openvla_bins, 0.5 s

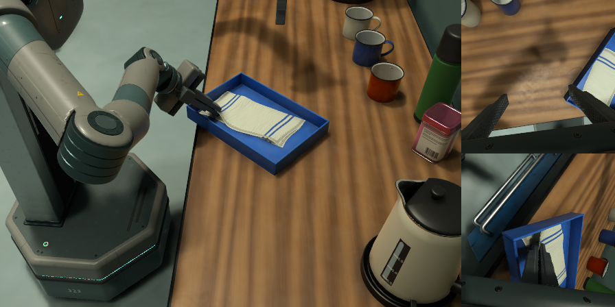R -43 -119 1251, 58 28 77, 63 -75 -20, 2. L 136 -399 1292, 0 71 71, -8 70 -71, 128. Camera 1624, 0 -71 -70

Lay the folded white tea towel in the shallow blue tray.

129 123 123 128 128 128 32 128 128 128 128 128 128 255
